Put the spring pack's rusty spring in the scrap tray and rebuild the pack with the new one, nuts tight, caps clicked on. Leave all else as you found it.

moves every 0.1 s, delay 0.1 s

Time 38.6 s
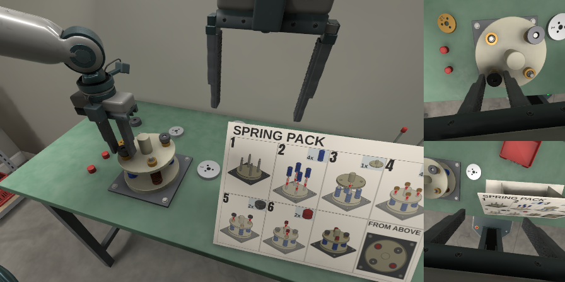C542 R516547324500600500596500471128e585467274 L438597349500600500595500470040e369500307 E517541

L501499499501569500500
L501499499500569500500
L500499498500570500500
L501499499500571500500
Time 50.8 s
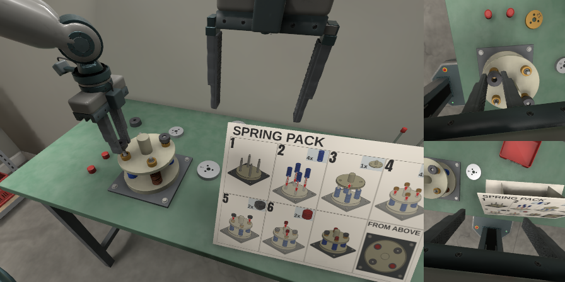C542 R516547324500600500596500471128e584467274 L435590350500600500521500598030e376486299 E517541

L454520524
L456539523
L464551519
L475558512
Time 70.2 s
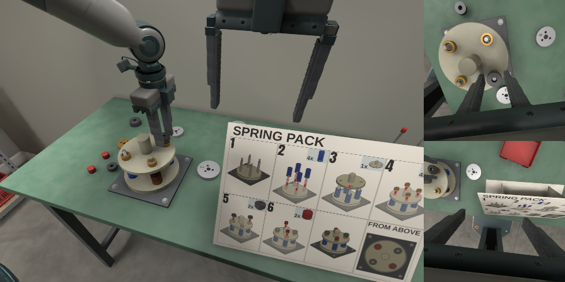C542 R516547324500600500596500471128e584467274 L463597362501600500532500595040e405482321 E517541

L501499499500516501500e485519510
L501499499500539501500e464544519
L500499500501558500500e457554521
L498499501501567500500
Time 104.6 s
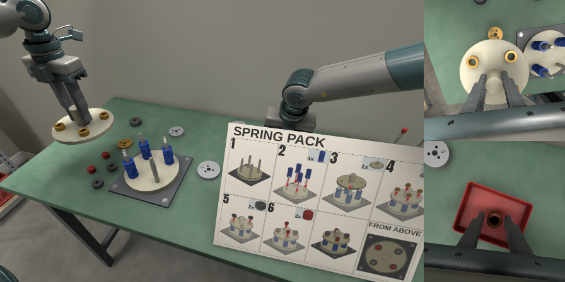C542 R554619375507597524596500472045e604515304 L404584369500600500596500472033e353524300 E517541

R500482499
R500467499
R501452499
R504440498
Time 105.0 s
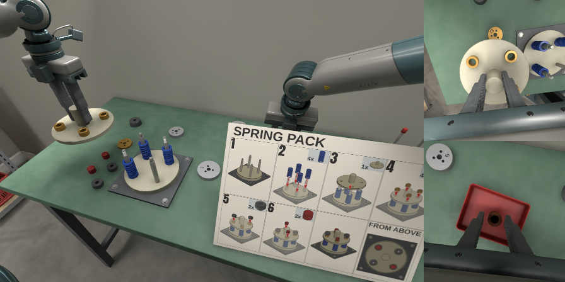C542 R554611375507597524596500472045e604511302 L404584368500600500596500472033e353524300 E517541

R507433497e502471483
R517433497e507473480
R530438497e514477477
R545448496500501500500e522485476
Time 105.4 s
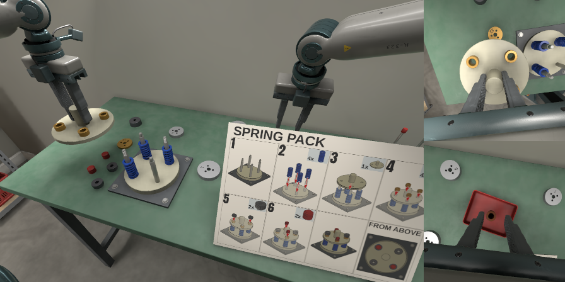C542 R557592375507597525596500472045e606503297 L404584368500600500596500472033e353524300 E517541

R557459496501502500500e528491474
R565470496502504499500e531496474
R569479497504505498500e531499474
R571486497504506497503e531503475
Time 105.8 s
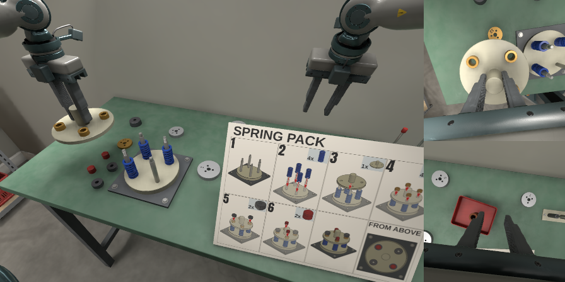C542 R575579374508596526595500470045e615498287 L404584369500600500596500472033e353524300 E517541

R572491496505506497500e530505475
R574495496505506497500e530508476
R574498496505506497500e529510476
R574501496505506497500e527512478
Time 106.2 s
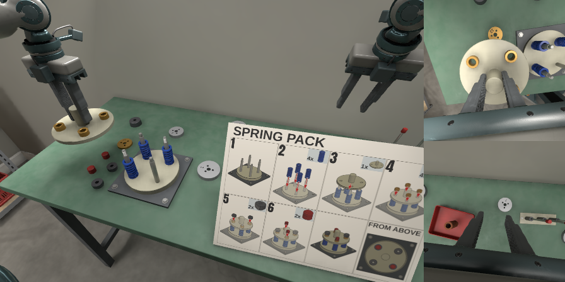C542 R599576374512595530593499463048e626499278 L404584369500600500596500472033e353524300 E517541

R574502496505507497500e525514479
R574503497505507497500e527521481
R574503497505507497500e528527482
R574503496505506498503e526526483
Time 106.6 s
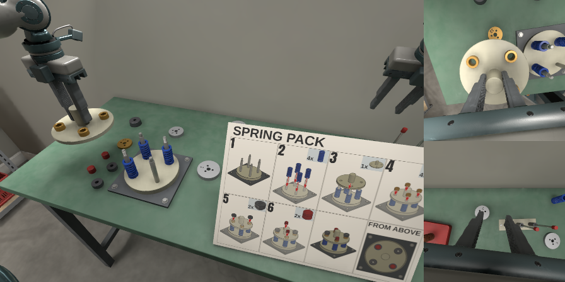C542 R626577374518592534590499456048e638506268 L404584369500600500596500472033e353524300 E517541

R574504496505506498500
R574504496505506497500
R573504496505506497500
R573505496505507497500
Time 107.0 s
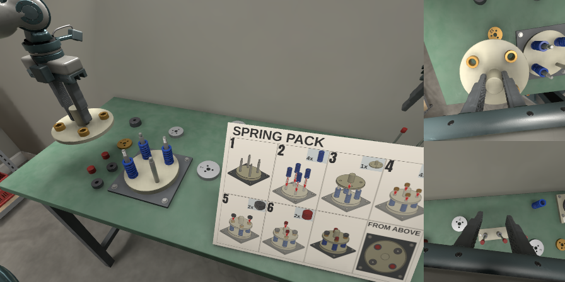C542 R647578373522590537587499450051e644512264 L403584369500600500596500472033e353524300 E517541

R573507496505507497500e511517492
R573510496505507497500e509517495
R573513496505506497500e508519497
R571518496505505497500e507521501
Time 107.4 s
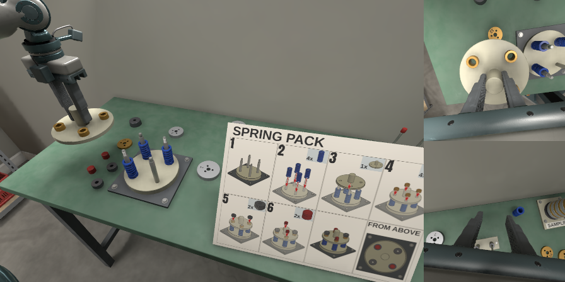C542 R671581373527587540583500444051e648517260 L403584369500600500596500472033e353524300 E517541

R568524496
R560532496
R548541497501501499500
R532547497
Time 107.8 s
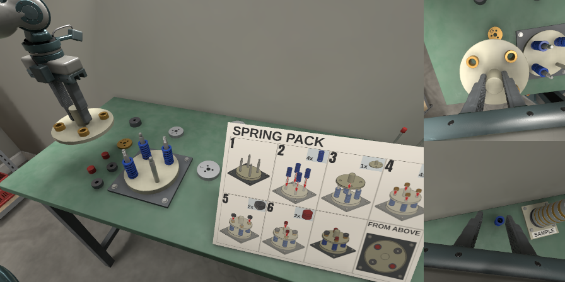C542 R694591372530586542581500441051e651527261 L403584369500600500596500472033e353524300 E517541

R517548498
R506542498
R501534498
R499524498
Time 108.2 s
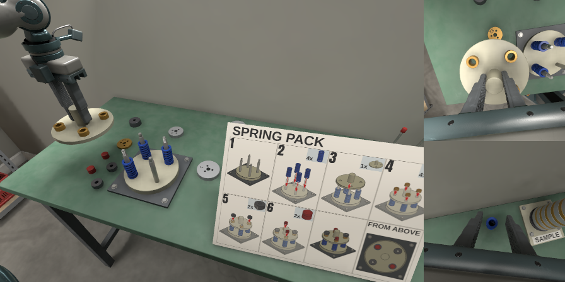C542 R699606372531585542581500441051e652535263 L403584369500600500596500472033e353524300 E517541

hold
hold
hold
hold
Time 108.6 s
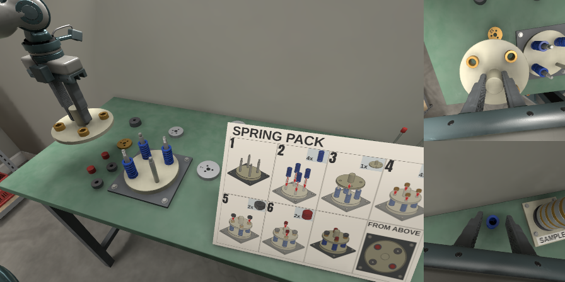C542 R698610372531585542581500441051e652537263 L403584369500600500596500472033e353524300 E517541

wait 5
R500507499
R500514500500500500497
R500521501
R500522501
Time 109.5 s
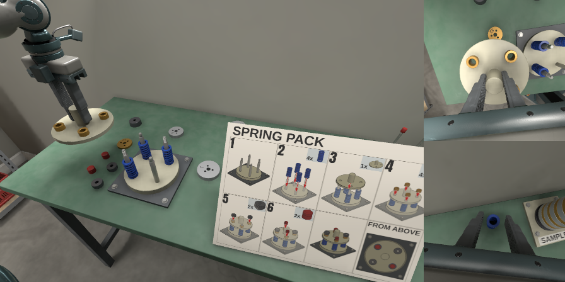C542 R698613372531585542581500441048e652539264 L403584369500600500596500472033e353524300 E517541

R500521500
R500517500
R500510499501500500500
hold
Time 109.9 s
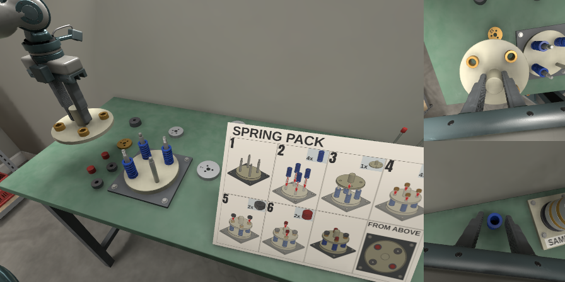C542 R698619373531585542581500441048e652541265 L403584369500600500596500472033e353524300 E517541

hold
R500499498500500500460
R500499499500500500460
R500499499500500500460
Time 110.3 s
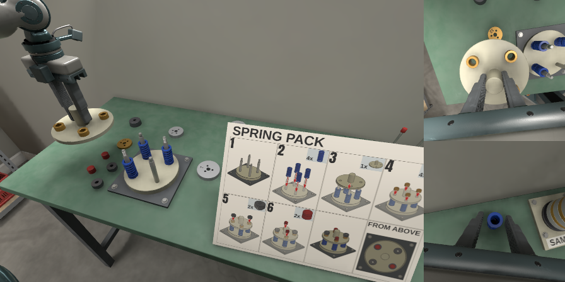C542 R698620373531585542580500441030e652542265 L403584369500600500596500472033e353524300 E517541

R500499499500500500490
R500499499500500500490
R500499498500500500490
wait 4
R500488498
R500476498e498489503
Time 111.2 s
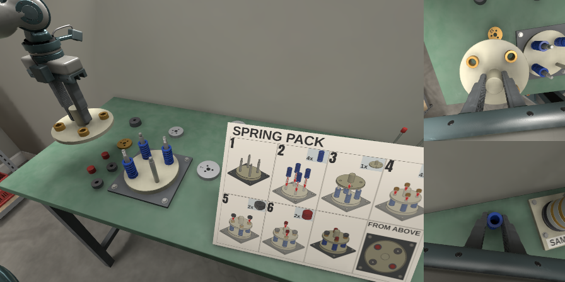C542 R698620373531585542580500441030e652542265 L403584369500600500596500472033e353524300 E517541

R500457499e497480500
R499444498e496474499
R498434499
R496430498
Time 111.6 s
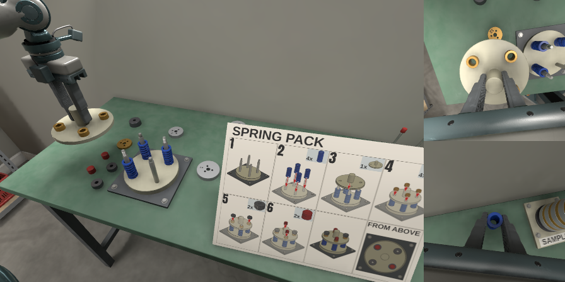C542 R698607373531585542580500441030e651534263 L403584369500600500596500472033e353524300 E517541

R488430497
R478433496
R465440494
R454448493500499500500
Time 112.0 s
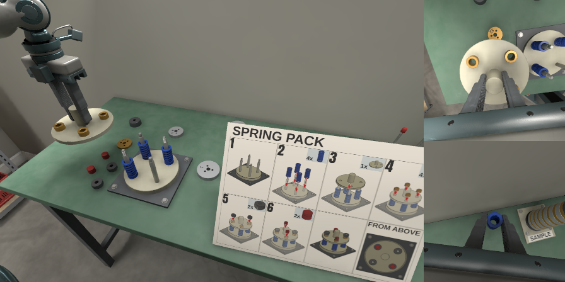C542 R694585372531585542580500441030e650523260 L403584369500600500596500472033e353524300 E517541

R444458492500496500500e496471486
R438467491500493501500e497475485
R433475491500490501500e498480486
R431482491500489501500e498483488
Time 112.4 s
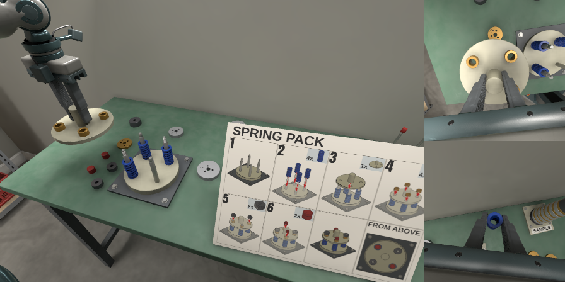C542 R678572371530585543582500443030e650516256 L403584369500600500596500472033e353524300 E517541

R429488491500488501500
R428492491500488501500
R427495491500488501500
R427497491500489501500
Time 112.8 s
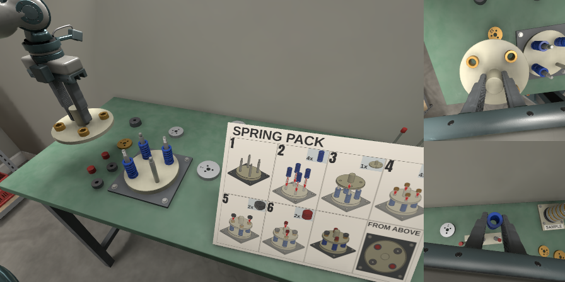C542 R652567368524585547590500456030e649510251 L403584369500600500596500472033e353524300 E517541

R427499491500489501500e493489505
R427500491499489501500e491488508
R427500491499488501500e489487511
R427500491500488501500e488488513
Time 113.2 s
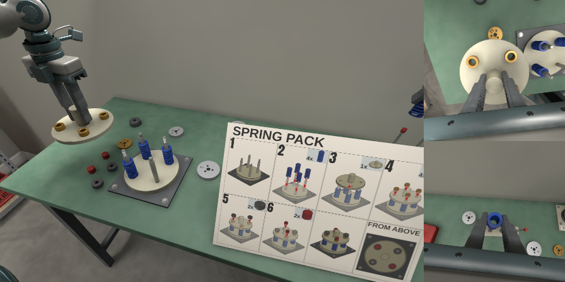C542 R628566365518585550594500467030e647506252 L403584369500600500596500472033e353524300 E517541

R427499491500488500500e486487515
R427499490500489500500e485487517
R427499490500489500500e483487520
R428499490500489501500e481486521
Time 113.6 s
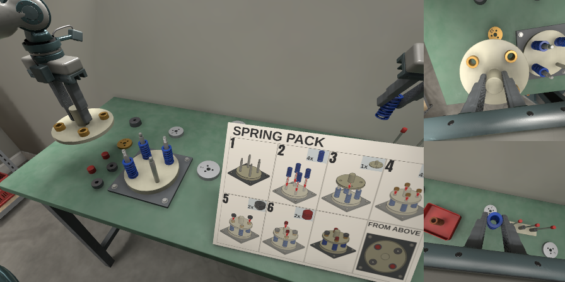C542 R607566363512585551598499478030e643503255 L403584369500600500596500472033e353524300 E517541

R428500490500488501500e478486523
R428500490500488501500e476486525
R428499490500488501500e473486527
R428499490500489501500e471486528
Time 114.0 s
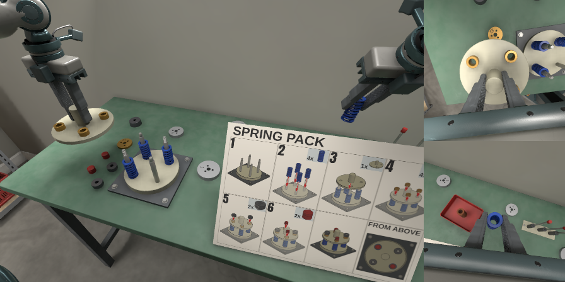C542 R583566360505585552600500491030e637497262 L404584369500600500596500472033e353524300 E517541

R428499490500489501500e468486529
R428499490500489500500e466487530
R428499490500488500500e463487530
R428499490500488500500e461488530
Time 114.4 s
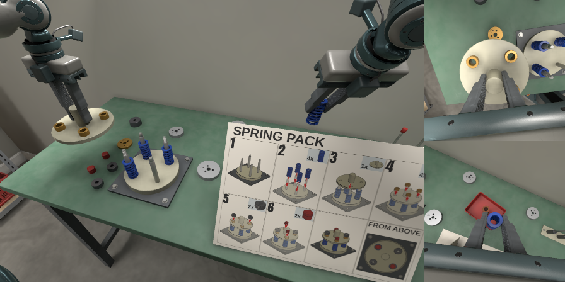C542 R556566357498585552600499505030e623491273 L404584369500600500596500472033e353524300 E517541

R428499490500488501500e459490530
R428499489500489501500e458491529
R428499489500489501500e456492529
R428498489500489501500e453493528
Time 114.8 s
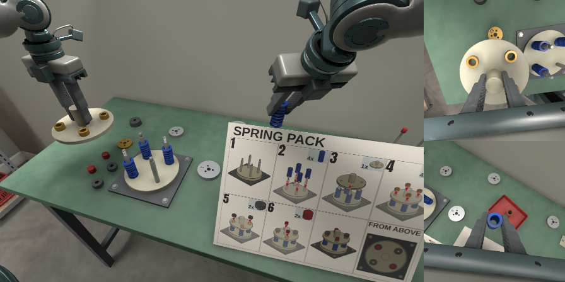C542 R535567354492585552599499516030e613488280 L404584369500600500596500472033e353524300 E517541

R428498490500489501500e452495527
R428499490501488501500e450497525
R429500490501488500500e449499524
R429500489501488500500e448500523
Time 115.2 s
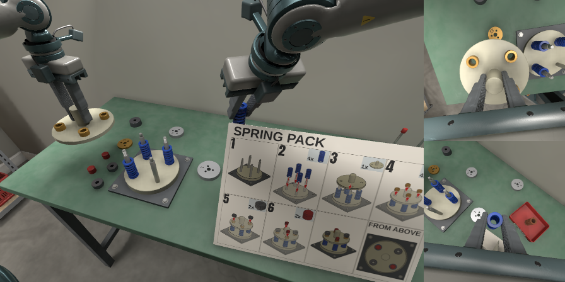C542 R508567351484585550595500530030e593485290 L404584369500600500596500472033e353524300 E517541

R429501489500489500500e447502522
R428502489500489501500e446504521
R428505489500489501500e445507520
R429507489501490501500e444510518
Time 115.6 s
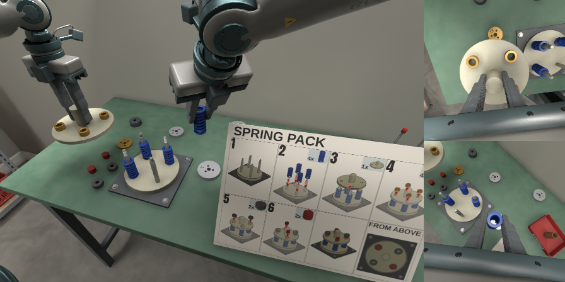C542 R487568348479586548591499541030e580485295 L404584369500600500596500472033e354524300 E517541

R434512490501493501500e443511516
R440516491e444512513
R455524493e453514512
R471530494e465516511
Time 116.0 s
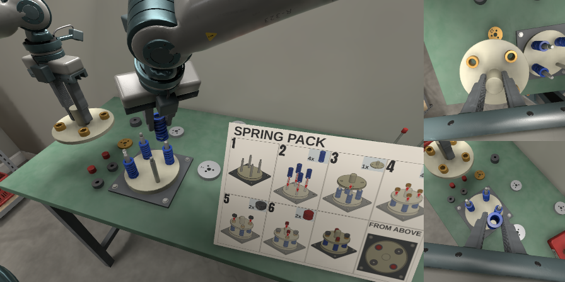C542 R462572345475585546587500549030e557488301 L404584369500600500596500472033e354524300 E517541

R487531496e479516510
R496526497e488514509
R501516498e494510507
R501507498e496506504
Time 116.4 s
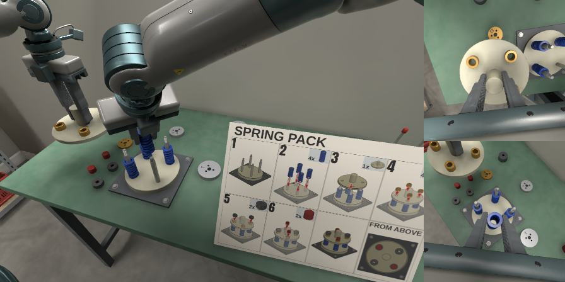C542 R456582344474585546587500549030e552492303 L404584369500600500596500472033e354523300 E517541

hold
hold
hold
hold
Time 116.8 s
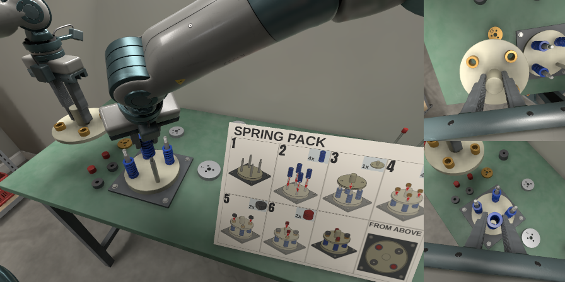C542 R456584344474585546587500549030e552492303 L404584369500600500596500472033e354524300 E517541

R502498498500500500500
R502499498
R502503498
R502509498
R502515498
R502520498
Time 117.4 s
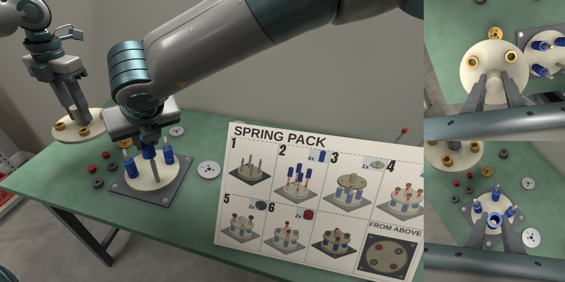C542 R457585344474585546587500549030e552493304 L404584369500600500596500472033e354524300 E517541

R501526498
R501532498
R501538498
R501541498e488524513
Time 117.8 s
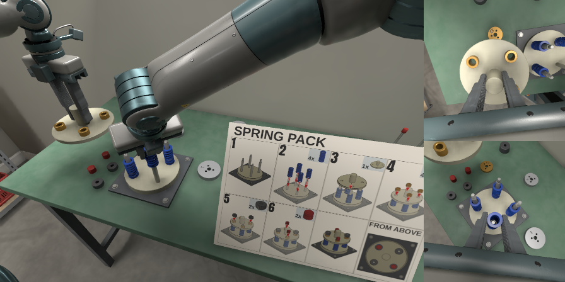C542 R457597344474585546587500549030e550499307 L404584369500600500596500472033e354524300 E517541

R501540498e488524512
R501536498
R501529498
R501522498e498524511
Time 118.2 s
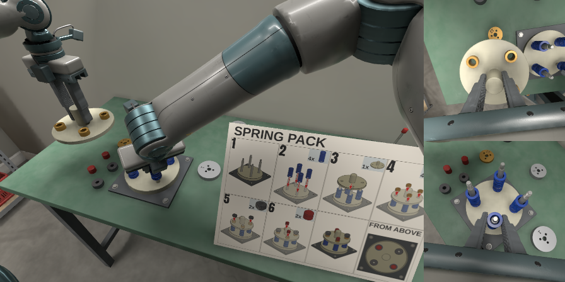C542 R457608344474585546587500549030e547505310 L404584369500600500596500472033e354524300 E517541

R501512498
hold
hold
hold
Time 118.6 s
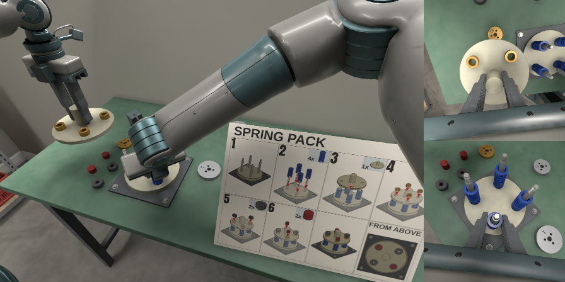C542 R457613344474585546587500549030e547510313 L404584369500600500596500472033e354524300 E517541

R501498499500500500500
hold
hold
hold
R501499498501500500515
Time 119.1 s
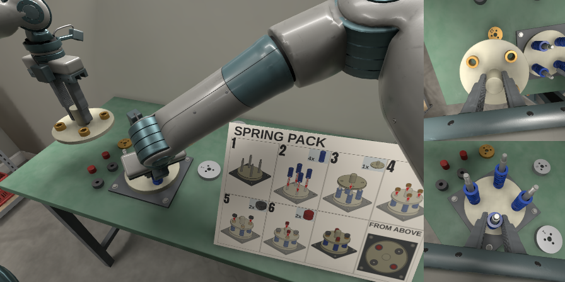C542 R457613344474585546587500549030e547510313 L404584369500600500596500472033e354524300 E517541

hold
hold
hold
R501498499
R501491499499500500500
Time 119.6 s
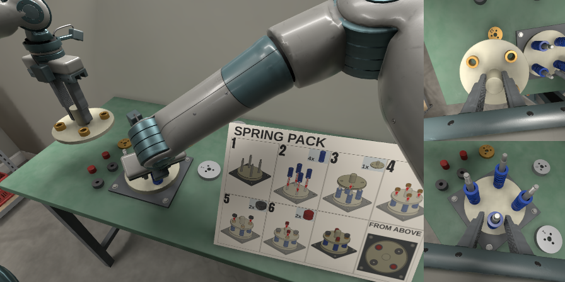C542 R457613344474585546587500549045e547510313 L404584369500600500596500472033e354524300 E517541

R501480498 L501495498
R502464498 L503491497
R504450496500500500503 L506486496
R509445493498503500500 L514485494
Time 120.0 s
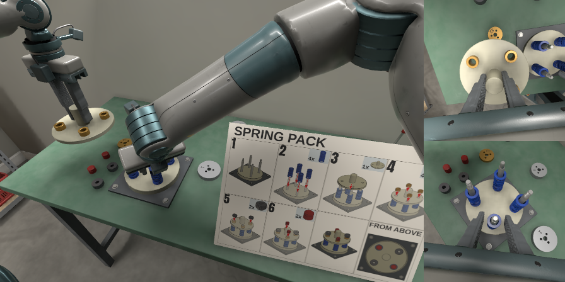C542 R457604344474585546587500549048e549504310 L405583368500600500596500472033e354523300 E517541

R516447487496506499505 L524487491
R523458483492511499500e515473485 L534492489
R527469481489515499505 L541495487
R529479478487518499500 L544497486
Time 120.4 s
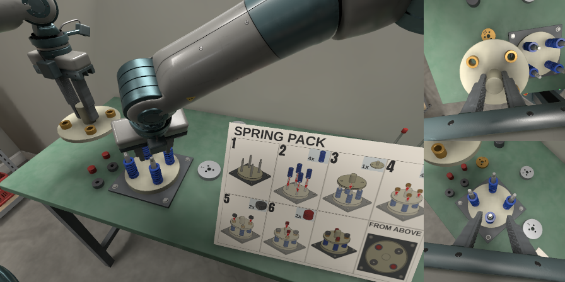C542 R462590341478588543591502542058e554496306 L412581366500600500596500472033e356520302 E517541

R531484477486519498505 L546498485
R531487475486519498500 L546498484e520482516
R532488475485520498505 L546498484
R532488475485520499500 L546498484
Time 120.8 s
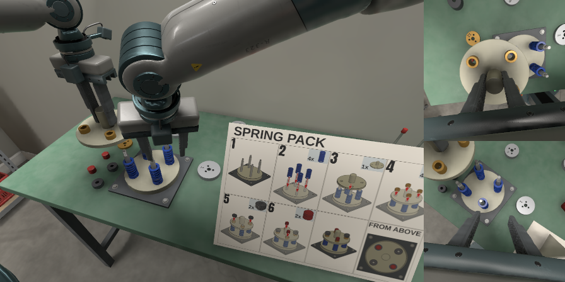C542 R473584333489595531598505518068e560491302 L429582362500600500596500472033e363511307 E517541

R532488476486520498505 L544498485
R532488476486519498500e517495495 L541499486
R532488475486519498504e517495494 L537498487
R530488475486519499500e519496495 L531499489
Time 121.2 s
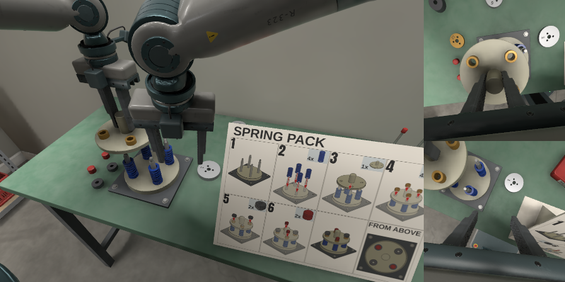C542 R483580325496599517600505495077e566488300 L442583357500600500596500472033e371505312 E517541

R529489476486518499503 L527499491
R527491478488516499500 L520501493
R525494480490513499500 L514502494
R520501483494508499500 L508502496
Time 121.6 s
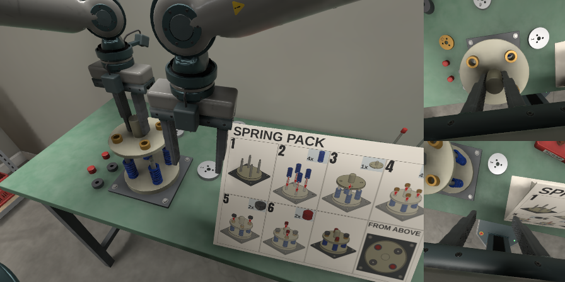C542 R491578319499600504597502477080e572488299 L449584356500600500596500472033e375502315 E517541

R515508488497504499500
R508510492
R504507496
hold
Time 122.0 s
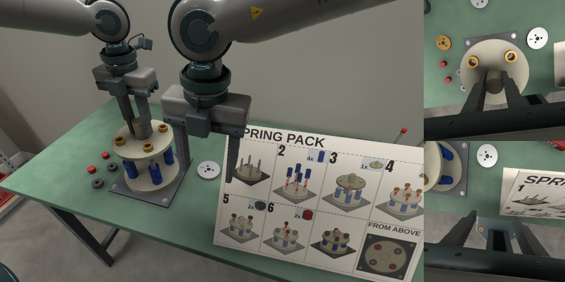C542 R496580316500600500596500472080e576488299 L451585355500600500596500472033e377502316 E517541

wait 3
L500497498
L500500498
L500502498
L500504498
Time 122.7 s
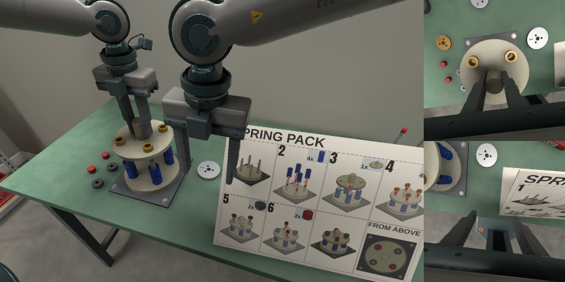C542 R496580316500600500596500472080e576489299 L450586355500600500596500472033e377502316 E517541

L501504498
L501504498
L501503498e501506505
L501503498
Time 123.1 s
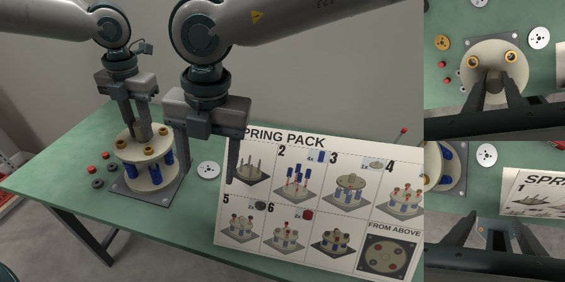C542 R496580316500600500596500472080e576489299 L450589355500600500596500472033e377503317 E517541

L500503498
L501503499
R501499498 L501503499
L501503499
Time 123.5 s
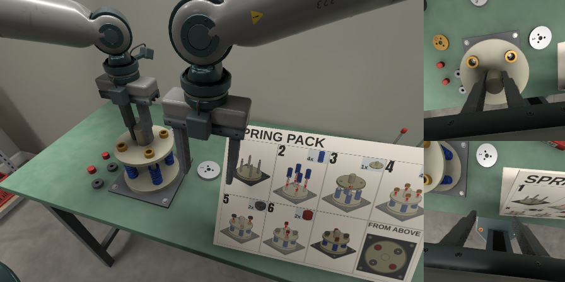C542 R496581316500600500596500472080e576489299 L450591355500600500596500472033e376505318 E517541

L500503498
L500503498
L500503498
L501503498
